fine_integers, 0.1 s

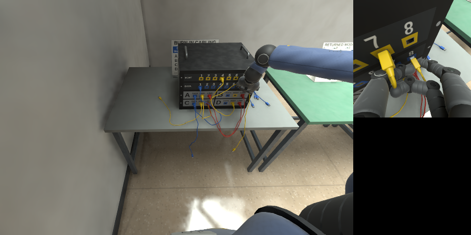R 803 -642 996, 50 -41 -76, -70 -71 -7, 0, tips 0 -3 168, 15 22 176, -15 -25 119. Base. Head -14 46. Camera 133 -28 1574, 67 -16 -72, -24 -97 -1
80313,-64211,99555,25533,-10854,9821,0,0,-342,16757,1517,2244,17626,-1517,-2497,11893,0,0,0,-2395,8063

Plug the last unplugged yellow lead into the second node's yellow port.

80766,-63964,99609,25535,-10840,9851,0,0,244,16425,1517,604,17048,-1517,-2521,11875,-2,-2,-3,-2379,8057
